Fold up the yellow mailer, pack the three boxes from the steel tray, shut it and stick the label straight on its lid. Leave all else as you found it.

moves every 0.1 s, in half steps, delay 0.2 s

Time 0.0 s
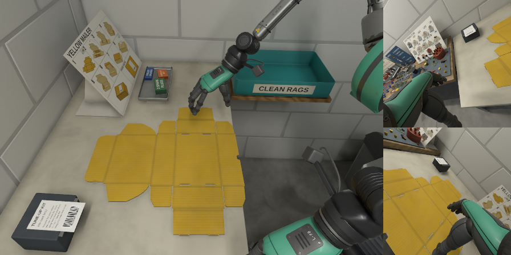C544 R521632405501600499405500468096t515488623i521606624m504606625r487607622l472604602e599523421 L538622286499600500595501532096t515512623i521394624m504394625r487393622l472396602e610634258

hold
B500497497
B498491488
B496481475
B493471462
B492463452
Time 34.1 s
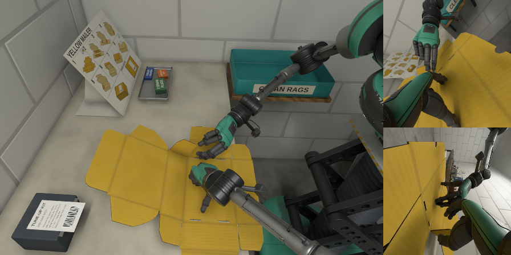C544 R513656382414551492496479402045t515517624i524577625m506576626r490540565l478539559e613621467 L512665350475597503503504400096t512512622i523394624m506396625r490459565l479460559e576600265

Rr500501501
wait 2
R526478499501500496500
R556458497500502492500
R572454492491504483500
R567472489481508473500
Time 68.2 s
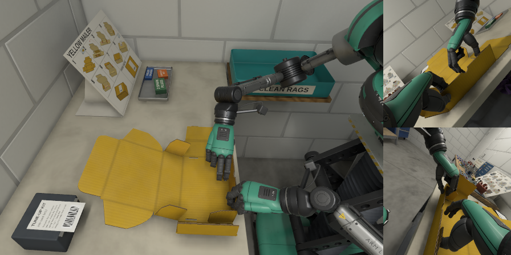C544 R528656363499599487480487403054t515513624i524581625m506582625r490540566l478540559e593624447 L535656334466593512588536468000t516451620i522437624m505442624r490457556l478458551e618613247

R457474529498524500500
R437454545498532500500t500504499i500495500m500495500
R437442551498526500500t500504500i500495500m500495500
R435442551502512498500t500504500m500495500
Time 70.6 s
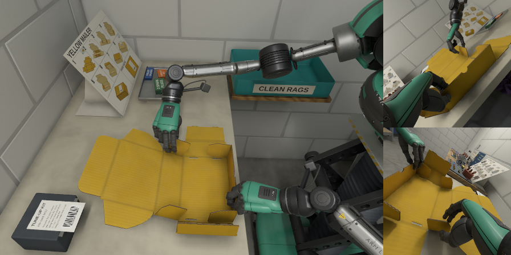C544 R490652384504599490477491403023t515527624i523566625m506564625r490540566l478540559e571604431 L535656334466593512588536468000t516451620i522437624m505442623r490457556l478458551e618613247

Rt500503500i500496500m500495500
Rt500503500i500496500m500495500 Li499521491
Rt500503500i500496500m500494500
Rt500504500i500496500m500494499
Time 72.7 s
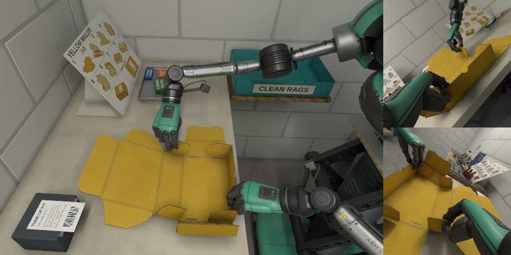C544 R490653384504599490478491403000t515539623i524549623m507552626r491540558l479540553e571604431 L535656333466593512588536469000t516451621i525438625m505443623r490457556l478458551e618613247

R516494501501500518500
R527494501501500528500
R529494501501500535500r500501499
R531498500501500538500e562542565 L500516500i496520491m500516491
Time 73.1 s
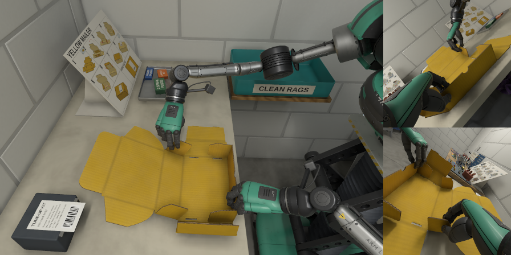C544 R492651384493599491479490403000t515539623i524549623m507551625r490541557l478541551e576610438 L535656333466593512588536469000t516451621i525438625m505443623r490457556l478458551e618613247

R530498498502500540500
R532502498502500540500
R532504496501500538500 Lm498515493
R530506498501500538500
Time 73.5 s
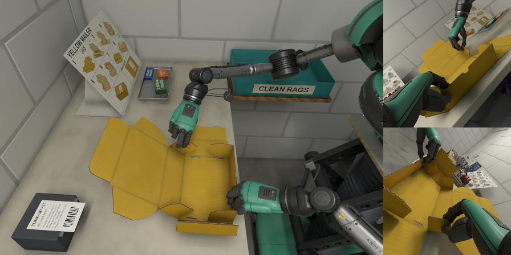C544 R497651384466594492482485403000t515539623i524549623m507551625r490542556l478541551e589618450 L535656333467594512588535469000t516451621i525438624m508443623r490457556l478458551e618613247

R530508498501500538500
R528512499502500540500
R528516499502498540500
R528520499501498538500
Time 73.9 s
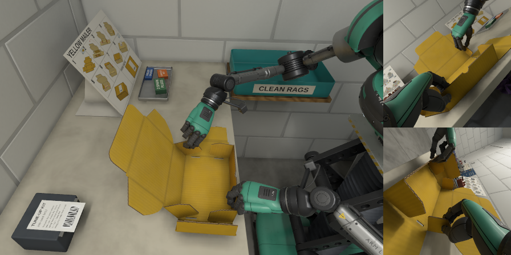C544 R503651383438579493487482403000t515539623i524550623m507551625r490542556l478541551e601623456 L535656333467594512588535469000t516451621i525438624m507442624r490457556l478458551e618613247

R526522499503500538500
R524526497503500538500
R522528498503500536500
R516524499502500532500
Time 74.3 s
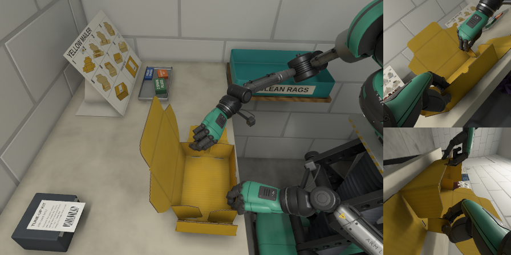C544 R507653383421562494492480402000t515539623i524550623m507551625r490542556l478541551e612627460 L535656333467594512588535469000t516451621i525438624m507442624r490457556l478458551e618613247

R508520500501500526500
R500514502501500516500t507536479i495484492m497477484r500501499
hold
hold
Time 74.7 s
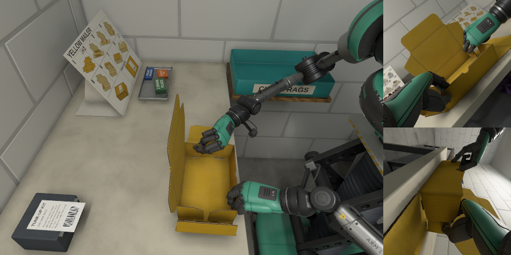C544 R510654383411545494496480402000t515539623i524550623m507551625r490542556l478541551e619629460 L535656333467593512588535469000t516451621i525438624m507442624r490457556l478458551e618613247

hold
hold
R496510501
hold
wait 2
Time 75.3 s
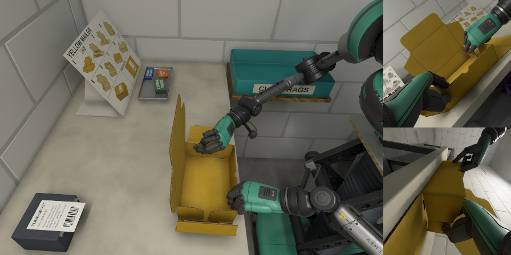C544 R510655383411545494496480402000t515539623i523550624m506551625r490543556l478541551e619629460 L535656333467593512588535469000t516451621i525438624m507442624r490457556l478458551e618613247

Li496521491
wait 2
R496512503502500508500
R496512503501500516500
R496512503501500514500t507535480i496483491m497476483
hold
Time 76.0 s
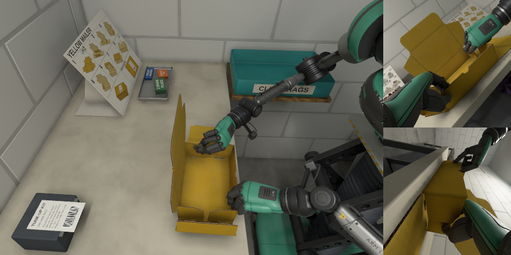C544 R510655383408540494498480402000t515539623i523550624m506551626r490543556l478541551e620629460 L535656333467593512588535469000t516451621i525438624m507442624r490457556l478458551e618613247

hold
hold
R494510501501500504500
R494510503502500510500
R494510503
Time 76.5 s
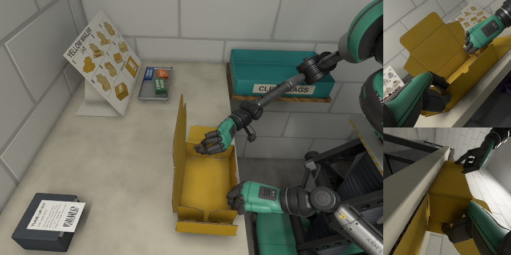C544 R510655383407537494498480402000t515539623i522550624m506551626r490543556l478541551e620629460 L535656333467593512588536469000t516451621i525438624m507442624r490457556l478458551e618613247

hold
L500518500
hold
Rm497475482
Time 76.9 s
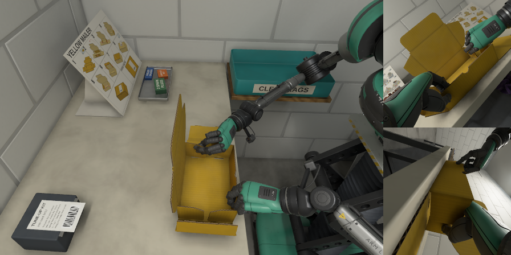C544 R510655383406534494499481402000t515539623i522550624m507551626r490543556l478541551e620629460 L535656333466593512588536469000t516451621i525438624m507442624r490457556l478458551e618613247

hold
hold
R496512501
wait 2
R494512503 Lt495476485i496522490
hold
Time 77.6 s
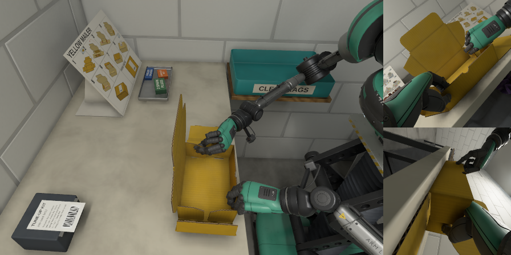C544 R510655382406534494499481402000t515539623i522550624m506551626r490543556l478541551e620629460 L535656333466593512588536469000t516451621i525438624m507442624r490457556l478458551e618613247

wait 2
Rt506535481m497475481 Lt497481490i494516494m499511495
Lt498493497i497505498m500504498
Lt500501500i500499500m500499500
Lt500502500i502499500m500499500
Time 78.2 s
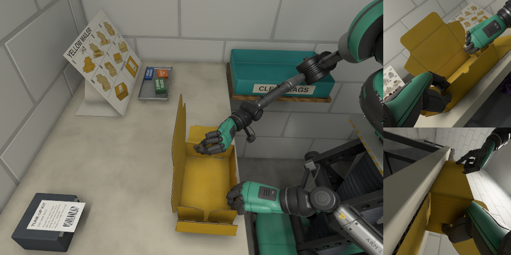C544 R510655383406534494499481402000t515539623i522550624m506551626r490543556l478541551e620629460 L535656333466593512588536469000t517452621i525437625m507442624r490457556l478458551e618613247

Li502499500m500499500
Lt500503500m500499499
Lt499509501i500496500m500495500r500501502l500501501
Lt499518503i500491500m499489501r500503503
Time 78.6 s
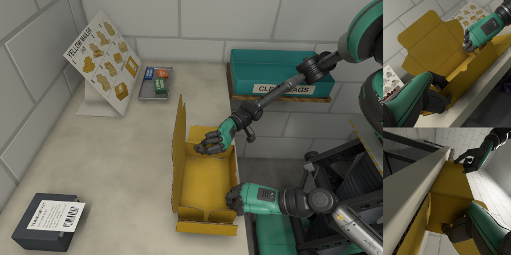C544 R510655383406534494499480402000t515539623i522550624m506551626r490543556l478541551e620629460 L535658333468594512588534468002t517454621i528434625m507440624r490457556l478458551e618614248

Lt499517503i497490500r500502506l501502505
Lt499513502i496495500m499495501r500501504l501501504
Li497501500r500500503l501501506
Rt506534482m497474480 Li498504500m500501500r500499504
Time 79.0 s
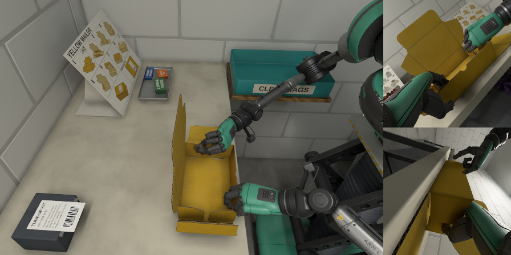C544 R510655383406534494499480402000t515539623i522550624m506551626r490543556l478541551e620629461 L535658333468594512588534468031t516473624i525425625m506430625r490460561l478460555e618614248

Lt499502500i499505500r500500504l500501504
Ll500500502
Lr500500502l500500501
hold
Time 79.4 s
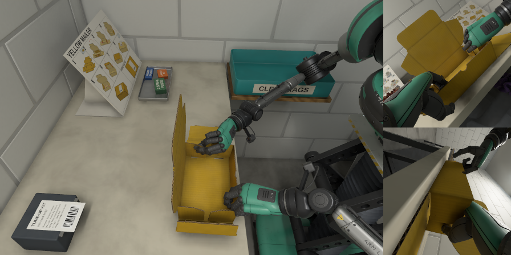C544 R510655382406534494499480402000t515539623i522550624m506551626r490543556l478541551e620629461 L535658333468594512588534468030t515475624i523431625m506430625r490460566l478461559e618614248

hold
Lr500500501e509510506
Le526528517
Le542544528
L498500500e548550536
Le551550543
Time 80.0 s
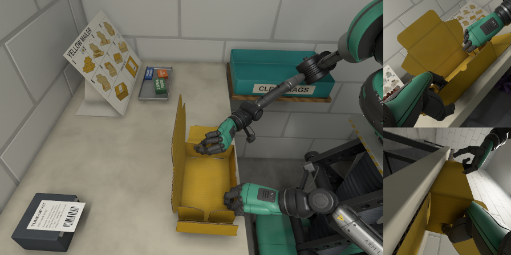C544 R510655382406534494499480402000t515539623i522550624m506551626r490543556l478541551e620629461 L535658333468594512588534468030t515476624i523431625m506430625r490460566l478461559e622618250

Le552550549
Le554548557
Le553548563
Le550544568
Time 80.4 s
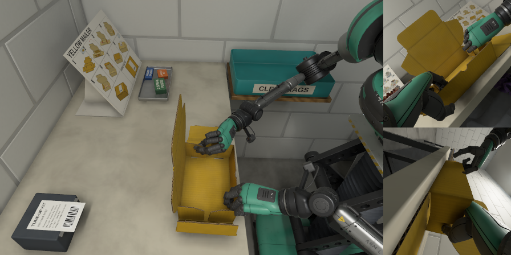C544 R510655382406534494499480402000t515539623i522550624m506551626r490543556l478541551e620629461 L535658333468594512588534468030t515476624i523431625m506430625r490460566l478461559e632628260

Le549542574
Rm497474479 Le546536581
Le543532585
L500496500e537526585
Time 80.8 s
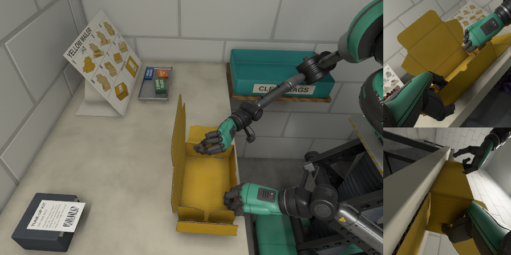C544 R510655382406534494499481402000t515539623i522550624m506551626r490543556l478541551e620629461 L535658333468594512588534468030t515476624i523431625m506430625r490460566l478461559e642636274

L508464498e522516553
L517428493500504502500e505502507
L519430474507520503500e496478440
L517458452515536501500e498448386
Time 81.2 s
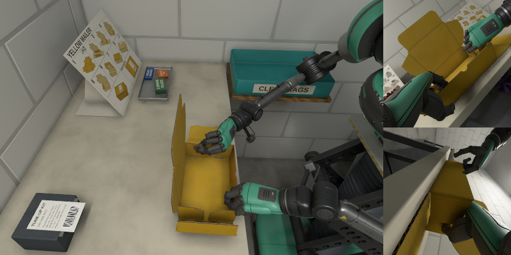C544 R510655383406534494499480402000t515539623i522550624m506551625r490543556l478541551e620629460 L536653333468594512588534468030t515476624i523431625m506430625r490460566l478461559e647639284

L514476436519544502500e504422363
R496510501501502504500 L515482428512538510500e517412379
L516488424503532516500e528412405
R496512503 L512496426503532516500e522426433
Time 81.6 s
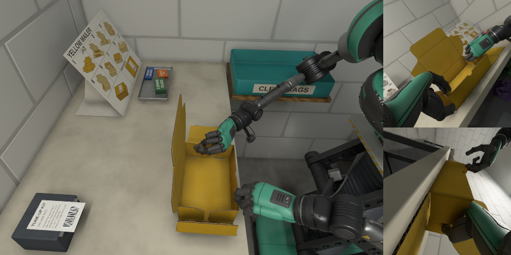C544 R510655382406534494499481402000t515539623i522550624m506551625r490543556l478541551e620629460 L540644324470592527578540451030t515476624i523431625m506430625r490460566l478461559e648626262

L504498428506536511500e507456462
R496510503 L498500427510540510500e489490488
L496500425511544512500
R496512503 L484504436512548512500
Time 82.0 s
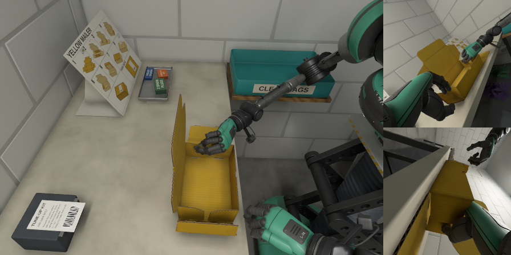C544 R510655382406534494499480402000t515539623i522550624m506551625r490543556l478541551e620629460 L542643310469588536561548437030t515476624i523431625m506430625r490460566l478461559e650617253

Rt506534482i497484491m497473478 L468508451514548509500
L446516472516548507500
L428524487517548505500
L418526500515546505500
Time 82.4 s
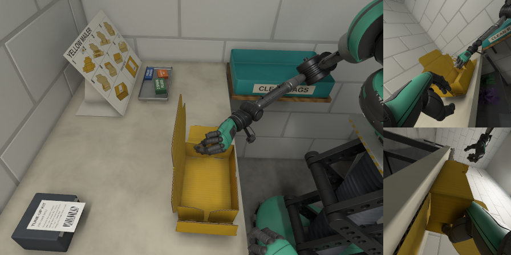C544 R510655382406534494499480402000t515539623i521550624m506551625r490543556l478541551e620629460 L537644298478581555531559425030t515476624i523431625m506430625r490460566l478461559e635621252

L413526505513544504500
L416524510509538502500
L423520513502530502500e359472552
L443512513500518500500
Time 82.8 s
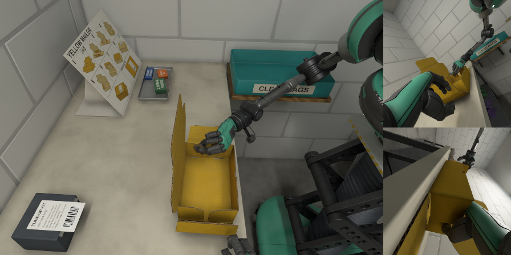C544 R510655382406534494499481402000t515539623i521550624m506551625r490543556l478541551e620629460 L522649299495574567506567426030t515476624i523431625m506430625r490460566l478461559e603622260

L471506506498508500500
hold
R496510503
hold
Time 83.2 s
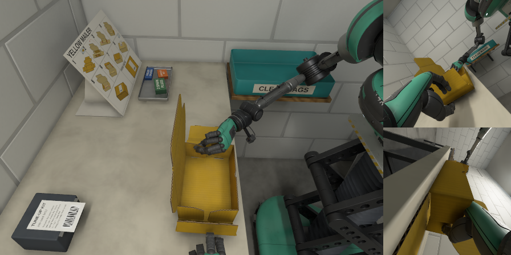C544 R510655382406534494499480402000t514539623i521550624m506551625r490543556l478541551e621629460 L515651300501574567499567426030t515476624i523431625m506430625r490460566l478461559e590618266

L498498502
Rt505533483 L499494525
L501488545
L502484555
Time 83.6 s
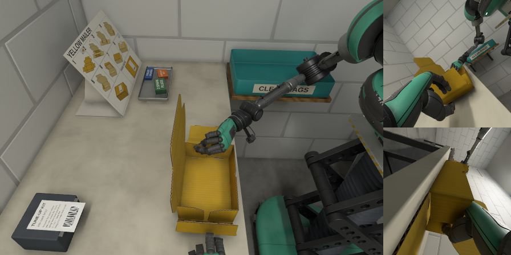C544 R510655382406534494499481402000t514539623i521550624m506551625r490543556l478541551e620629460 L515651302500574567500567426030t515476624i523431625m506430625r490460566l478461559e590618266

L502480553
L502484555
L503486558
L503494558
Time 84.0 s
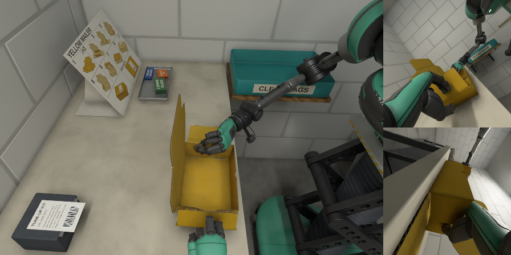C544 R510655383406534494499480402000t514539623i521550623m506551625r490543556l478541551e620629460 L515648311500574567500567426030t515476624i523431625m506431625r490460566l478461559e593621267

L503500556i500499501
Ri498485492m497473477 L502506551e503508507
L502510542496500501500
L498516533480498510500i501500500
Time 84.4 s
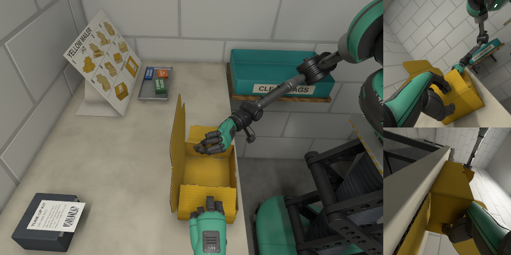C544 R510655383406534494499480402000t514539623i521550624m506551625r490543556l478541551e620629460 L516647323500574567500567426030t515476624i523430625m506431625r490460566l478461559e594624269

Ri496486493 L497520527463498519500
R496512503 L499520518458496526500
L504520511465496529500
Ri495488494 L505522507471494530500
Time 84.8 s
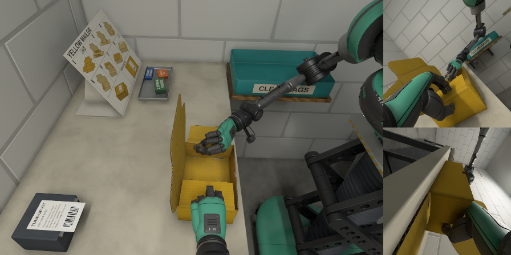C544 R510655383406534494499480402000t515538623i524549624m506551625r490543556l478541551e620629460 L515649328493584554495554416030t515476624i524430625m506431625r490460566l478461559e596623267

L505522507471494530500
L505522505471492530500i499502500
L505522505473490530500
L505522503473488530500
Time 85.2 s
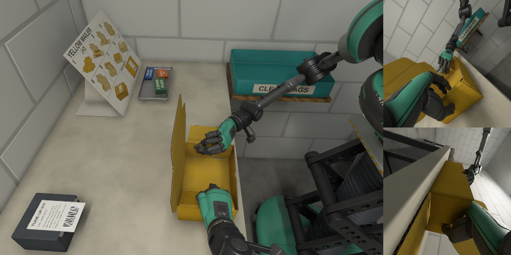C544 R510655383406534494499480402000t515538623i527549624m506551625r490543556l478541551e620629460 L516653329473590535490534406031t515476624i524429626m506430625r490460566l478461559e602623262

L503520504473486530500t501495499i500504499m500502499r500500499
Rt506534483i493487493 L501518504475486527500t500500501i500502499m500500501
L501514504478486525500m500500501
L500510502485490517500t500502501i500502500m500499501
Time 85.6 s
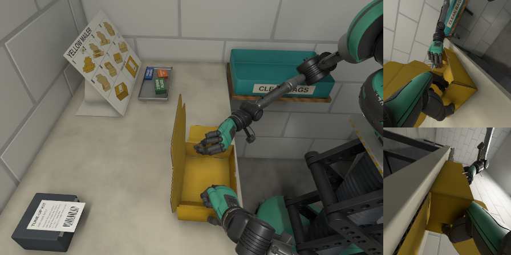C544 R510655383406534494499480402000t515538623i526549624m506551625r490543556l478541551e620629460 L516657330453587516493514401028t515474624i524430625m506431625r490460566l478461559e608622258

Rt507533483i497484492 L500504500493496507500
L498502498r500500501
Li500503500
hold
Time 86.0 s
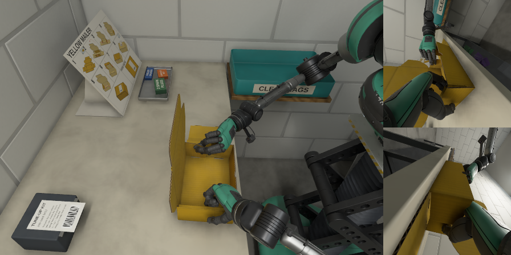C544 R510655383406534494499480402000t514539623i522550624m506551625r490543556l478541551e620629460 L516658330444583506498505400030t515475625i524430625m506430626r490460566l478461559e609622258

hold
hold
L500506498499500506500t500498500m500503500
L501508496498498511500t500494500i500501500m500506500
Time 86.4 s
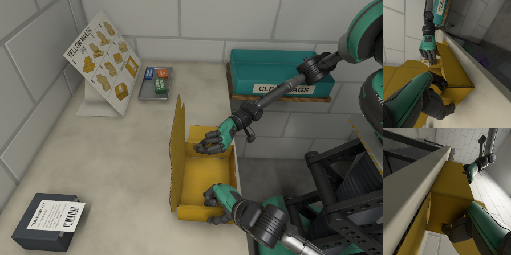C544 R510655383406534494499480402000t514539623i522550624m506551625r490543556l478541551e620629460 L516658330444583506498505400030t515475625i524430626m506430626r490460566l478461559e609622258

L501510496499498515500
L501510496499498515500t500495500m500501500
L501508494t500495500m500500499
Lt501492498i499505499m500506498r500500499
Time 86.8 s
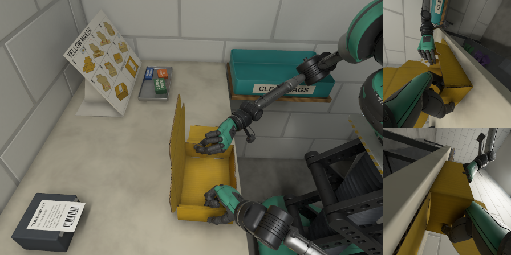C544 R510655383406534494499480402000t514539623i522550624m506551625r490543556l478541551e620629460 L516659329437578505498505400023t515470625i524430626m506434626r490460566l478461559e613623257

L499502494t503476491i498514496m499515494r500500497l501500498
L499502494t505464481i497522493m499523490
L499502494t505462479i498521492m499523489r500500497l501500497
L499502494i498521493m499523489r500500497
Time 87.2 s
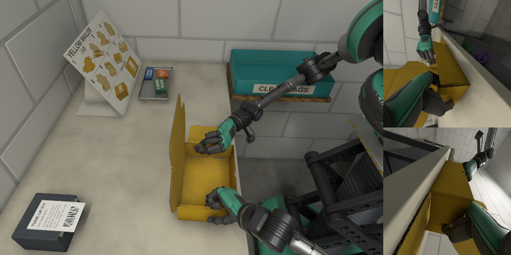C544 R510655383406534494499480402000t514539623i522550624m506551625r490543556l478541551e620629460 L516659328436577504498504400016t515465624i523433625m506435625r490460565l479461558e614622256

L499502494r500500497l500500498
L499502494i497516494r500499497l500500498
Lt504465480l500500498
Lt504464480i498514495m502519491r500499498l500499498
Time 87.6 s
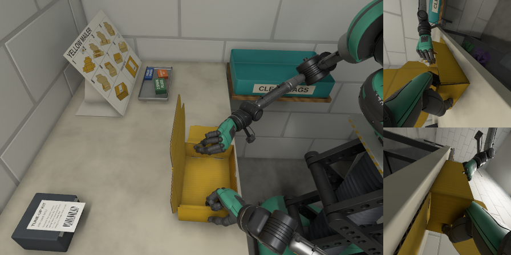C544 R510655383406534494499480402000t514539623i522549624m506551625r490543556l478541551e620629460 L516659327436577504498504400007t516462623i523440624m503440624r490458561l479460556e614622256

hold
Lm502519490r500499498l500499498
hold
Lt503465479m502520489r500500498l500499498
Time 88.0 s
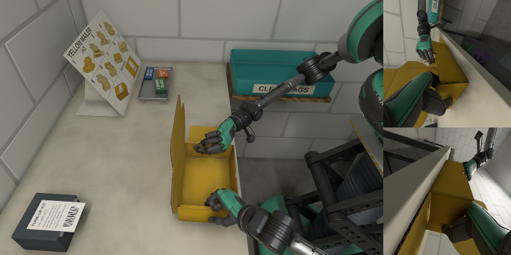C544 R510655383406534494499480402000t514538623i522549624m506551625r490543556l478541551e620629460 L516659327436577504498503400003t516460622i523442624m502441624r490456559l479460553e614622255

hold
hold
Lt503466480r500501499
hold
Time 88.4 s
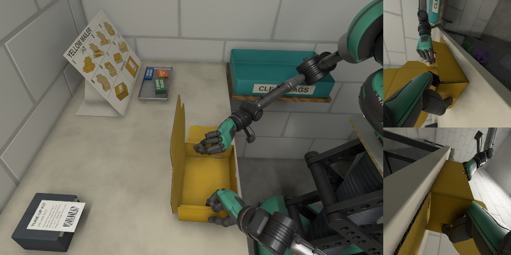C544 R510655383406534494499481402000t514539623i522549624m506551625r490543556l478541551e620629460 L516660327436577504498504400003t516460622i523442624m504441624r490457557l478459551e614622255

hold
L498504498t501472486i498510496m501517492
L498510500t499480491i499506498m502513494r500500499
L498516500t498484493i499504498m502511495
L498520498t498487495i500502499m501509496
L498524498t498489496i500501500m500508497
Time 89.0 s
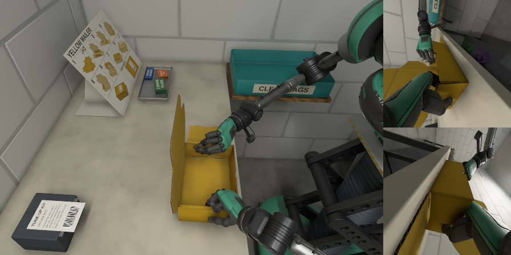C544 R510655383406534494499481402000t514538623i522549624m506551625r490543556l478541551e620629460 L516660327435576504498504400004t515460623i523442624m506441625r490456556l478459551e614622256

L498526498t498491497i500500501m500507497
L500528498500500498500t502491497i499502500m500506498
R496512501 L500528498t502491497i499502499
L500528498t502492497i500501499m499505498
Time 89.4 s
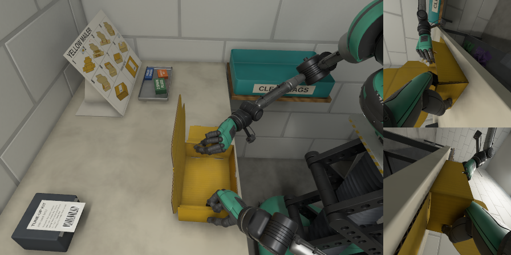C544 R510655383406534494499480402000t514538623i522549624m506551625r490543556l478541551e620629460 L516660327435576505498505400005t514462623i523441624m507441625r490456555l478458551e614622256

hold
Lt502492498
hold
Lt502492498
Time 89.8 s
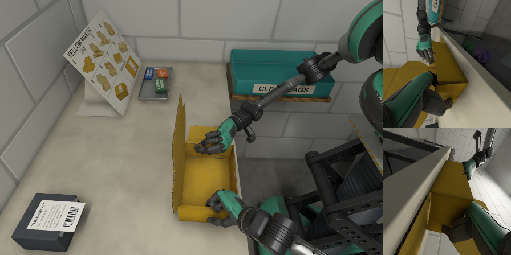C544 R510655383406534494499480402000t514538623i522549624m506551625r490543556l478541551e620629460 L516660327435576505498505400006t514462623i523441624m506441624r490456555l478458551e614622256

hold
Rt505526489i498488494m498478485
Rt502509497i499496498m499492495 Lt502493498
Rt500499500i499501500m500501500
Ri498502500
